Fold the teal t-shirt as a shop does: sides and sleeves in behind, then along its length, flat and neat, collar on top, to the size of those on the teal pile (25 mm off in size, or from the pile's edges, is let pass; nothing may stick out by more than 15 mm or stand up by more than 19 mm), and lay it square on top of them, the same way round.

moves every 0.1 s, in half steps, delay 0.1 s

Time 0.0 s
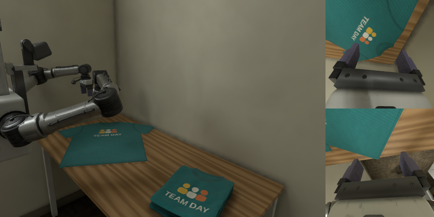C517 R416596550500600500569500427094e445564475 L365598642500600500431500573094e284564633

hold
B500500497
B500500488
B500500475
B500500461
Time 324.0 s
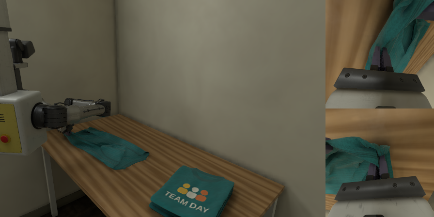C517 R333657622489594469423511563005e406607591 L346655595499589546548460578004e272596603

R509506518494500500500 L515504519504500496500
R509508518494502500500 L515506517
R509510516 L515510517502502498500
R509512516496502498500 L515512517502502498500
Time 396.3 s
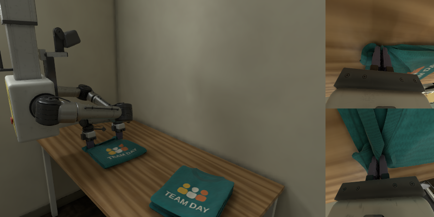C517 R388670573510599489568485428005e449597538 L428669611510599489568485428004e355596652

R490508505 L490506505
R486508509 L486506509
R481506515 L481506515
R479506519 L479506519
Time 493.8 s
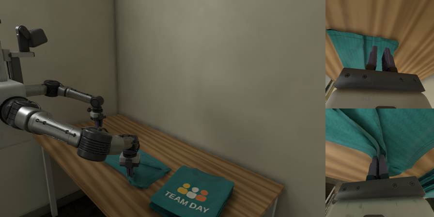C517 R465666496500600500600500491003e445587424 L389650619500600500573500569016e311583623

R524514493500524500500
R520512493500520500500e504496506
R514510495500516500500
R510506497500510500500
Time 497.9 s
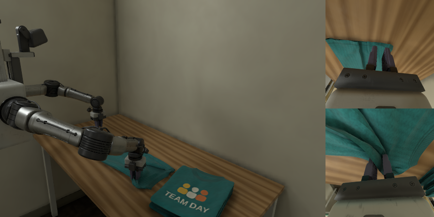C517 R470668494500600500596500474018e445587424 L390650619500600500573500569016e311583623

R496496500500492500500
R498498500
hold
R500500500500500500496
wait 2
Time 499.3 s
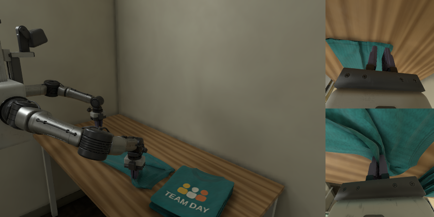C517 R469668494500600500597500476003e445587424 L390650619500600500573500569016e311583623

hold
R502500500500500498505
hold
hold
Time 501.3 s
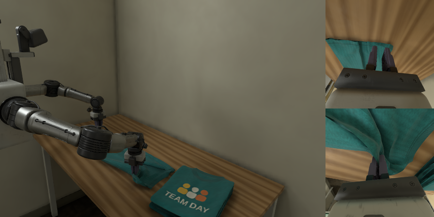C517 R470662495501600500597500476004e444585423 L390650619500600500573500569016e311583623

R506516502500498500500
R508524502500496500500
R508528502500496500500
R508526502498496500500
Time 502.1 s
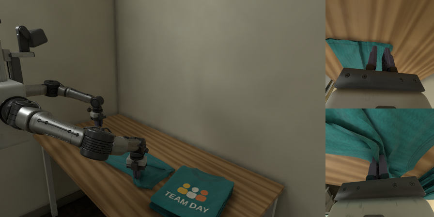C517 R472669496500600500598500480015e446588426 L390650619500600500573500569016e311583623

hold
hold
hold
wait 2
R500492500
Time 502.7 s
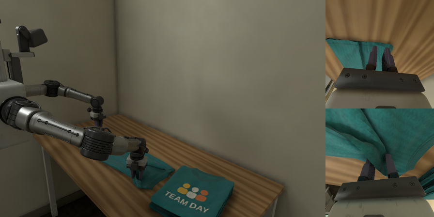C517 R472669496500600500598500480030e446588426 L390650619500600500573500569016e311583623

R500482500
R500466502500498500500
R502454502500494500500
R506444502500494500500
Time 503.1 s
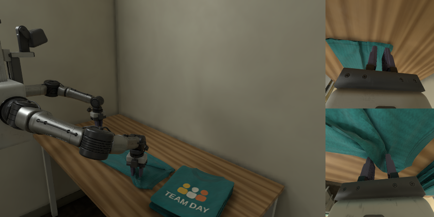C517 R472662496500600500598500482030e445586425 L390650619500600500573500569016e311583623

R510440505500496500500
R514438507500494500500
R516440509500494500500
R516446507500494500500
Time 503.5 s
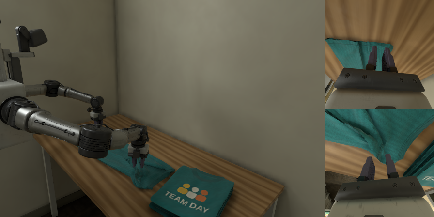C517 R475650497500600500599500486030e445584423 L390650619500600500573500569016e311583623

R516452507
R514466507500498500500
R510480507500498500500
R504492502
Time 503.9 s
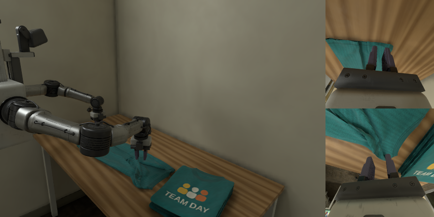C517 R477642498500600500599500488030e445583424 L390650619500600500573500569016e311583623

hold
hold
hold
R498504504500498500520 L500502496500500500534
R494508508 L501508490
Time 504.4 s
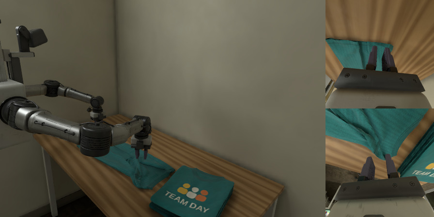C517 R477642498500600500599500488030e445583424 L390650619500600500573500569016e311583623

R485518511500496500500 L499516478500498500500
R479526515500494500500 L500522468
R475532519500492500500 L500526460500496500500
R473534523500492500500 L500526460500496500500
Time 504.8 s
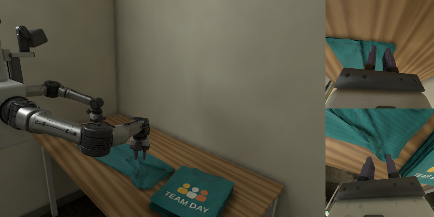C517 R473647502501600500600500493045e446584426 L390655612500600500571500570033e312586622

R473536523500492500500 L500526458500496500500
R473536523500494502500e507508518 L500528460
R475532521500494500500e507504518 L500528460500498500500
R477528519500494500500 L500522464500496500500
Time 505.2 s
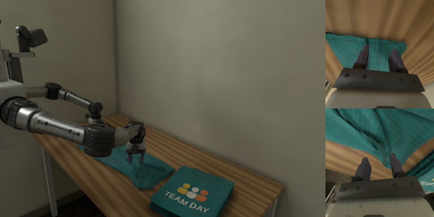C517 R468653506500600500600500497050e448586430 L390660605500600500570500571050e314589621

R483522513500494500500 L501516474
R490514509 L501510484
hold
L500502498
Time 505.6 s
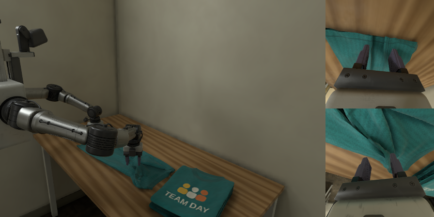C517 R465657509500600500600500501050e448587432 L390663600500600500569500573050e315590620

hold
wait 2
R500500500
L502498500
hold
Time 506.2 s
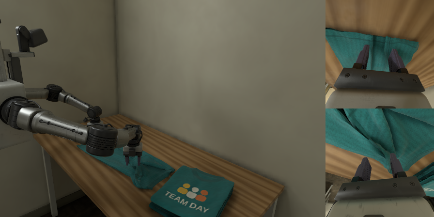C517 R465657509500600500600500500050e448587432 L390663600500600500569500572050e315590620

hold
hold
R502500500500500500496 L500502500
R506502500 L500506500
R512504499 L500512500
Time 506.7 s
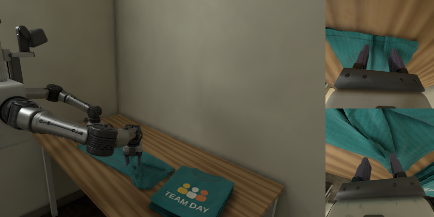C517 R466657509500600500600500500050e448587432 L390663600500600500569500572050e315591620

R518508499 L500516500
R520510499500500500496 L502518498500498500500
R518514501 L502520498
R514516501500500500496 L500520500
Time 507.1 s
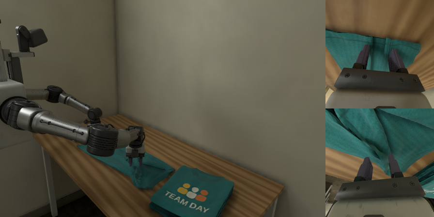C517 R470660508500600500600500500038e449588433 L390667599500600500568500573050e316593619

R510518501 L500522500e504506496
R506520500500500500496 L500520500500498500500
R506520498 L500516500
R504514498500500500496 L500514500
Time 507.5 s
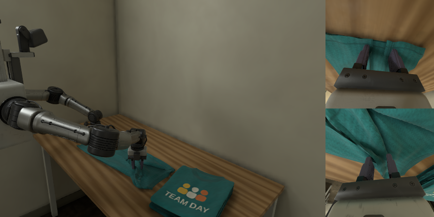C517 R472664508500600500600500500030e449590435 L390671600500600500568500574050e317595618

R500510500 L500510500
hold
hold
hold
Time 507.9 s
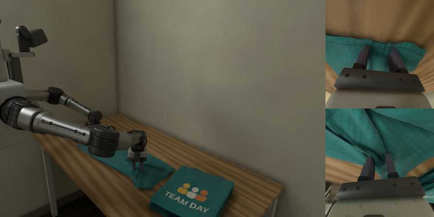C517 R471665509500600500600500501030e449590435 L390671600500600500568500574050e317595618

R498500500500500500496
R496500500
R494502500500500500496
R494500498
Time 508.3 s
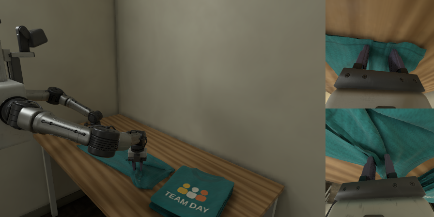C517 R471665509500600500600500501022e449590435 L390671600500600500568500574050e317595618

R494500498500500500496
R494500500
R494500500500500500496
R494500500
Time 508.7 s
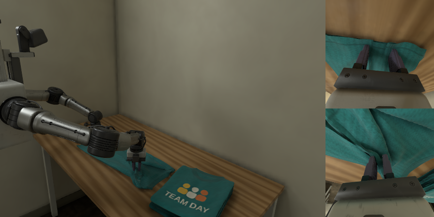C517 R469665508500600500600500501014e449590435 L390671600500600500568500574050e317595618

R496500498500500500496
R496500500
R498500500500500500497
hold
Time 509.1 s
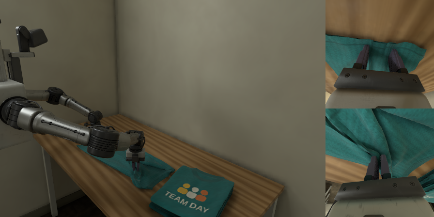C517 R469665508500600500600500501003e449590434 L390671600500600500568500574050e317595618

R500500500500500500497
hold
hold
R502496498500500500505
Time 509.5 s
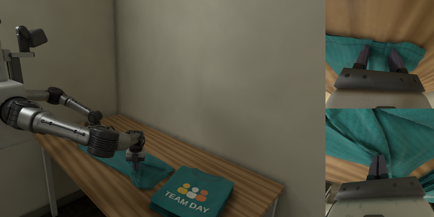C517 R469665509500600500600500501002e449590434 L390671600500600500568500574050e317595618

R506492498500502500500
R512486497500504500500
R516484497500506500500
R520484497500506500500
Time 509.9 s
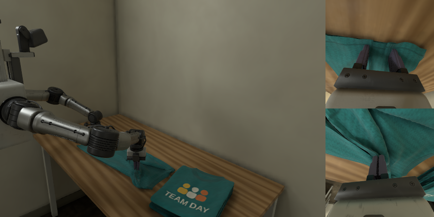C517 R471662508500600500600500497002e449589434 L390671600500600500568500574050e317595618

R522486497500508500500
R524490497500508500500
R524496497500510500500
R524502497500510500500
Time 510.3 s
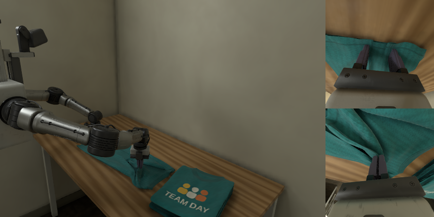C517 R476661508500600501600500492002e449589434 L390671600500600500568500574050e317595618

R526508495500510498500
R524512495500508498500
R520514495498508500500
R514512497498506500500
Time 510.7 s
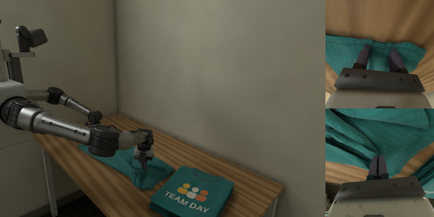C517 R481663507500600500599500485002e449590436 L390671600500600500568500574050e317595618

R508510498500504500500
hold
R500502498500502500500
hold
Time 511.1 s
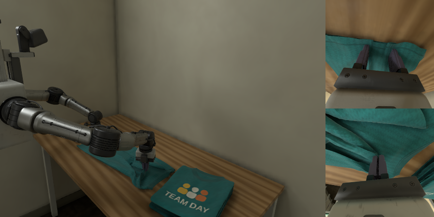C517 R482664507500600500599500483002e449590437 L390671600500600500568500574050e317595618

hold
R500500500
L500508502
R498500502 L500508506
R498500504500502500500 L501508510498502500500
R496500506 L501508514
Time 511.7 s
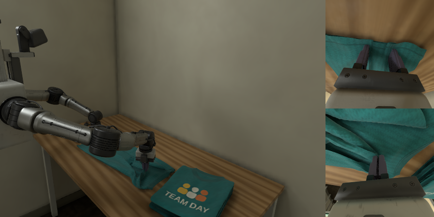C517 R482664507500600500599500483002e449591437 L391671600500600500568500573050e317595618

R496500508500502500500 L499508518500502500500
R494500508500502500500 L499508522
R493500510 L499508524500504500500
R493502510500504500500 L497508524
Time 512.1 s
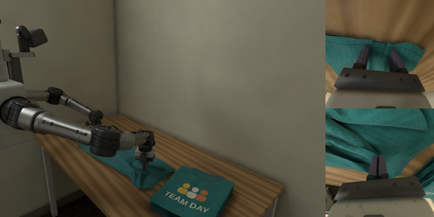C517 R481664508500600500598500482002e450591438 L391671604500600500569500572050e316595618

R493502512 L495508524500502502500
R491502512 L495508524500502502500
R491502512500502500500 L493508524500504502500
R491502512500504500500 L491508524
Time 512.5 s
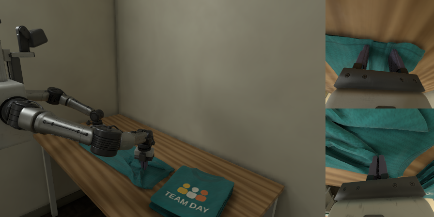C517 R480664511500600500598500480002e450591439 L391671608500600500571500570050e315595619

R489502513e503496510 L489508523500502500500
R489502513500502500500 L489508523500502500500
R489502515500502500500 L489508525500504502500
R489502515500504500500 L487508523
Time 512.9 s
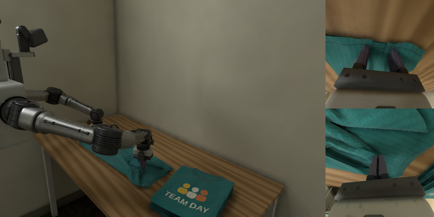C517 R478665513500600500598500478002e451591441 L390671612500600500573500569050e314595619

R489502515 L485508523500502502500
R489502515500502500500 L485508521500502500500
R489504513500502500500 L485508521500502500500
R489502511 L485508517500502502500
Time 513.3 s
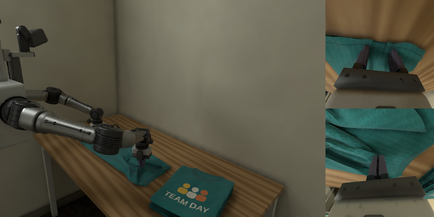C517 R476665517501600500597499476002e451592444 L388671617501600500574499567050e311595621

R491502510500502500500 L487508513500502502500
L491508510
R498502504 L492508508
hold
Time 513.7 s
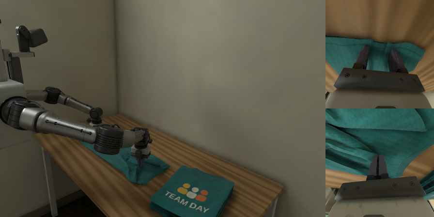C517 R475665518501600500597499475002e451592445 L387671619500600500575500566050e310595621

hold
R498500500
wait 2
R500502500502502504500
R502504498503502510500
